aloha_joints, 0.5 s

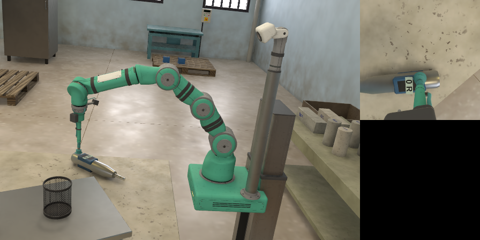R joints 3 36 8 66 -24 84 -83, 714 -33 959, 0 0 -100, 82 -57 -1, 40. Torso joints 526. Camera 481 1622 1773, -12 -93 -35, -99 9 11
[0.053, 0.625, 0.131, 1.153, -0.418, 1.464, -1.445, 1.00, 0.526]

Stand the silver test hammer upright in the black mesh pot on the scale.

[0.035, 0.437, 0.195, 1.352, -0.385, 1.370, -1.352, 1.00, 0.526]
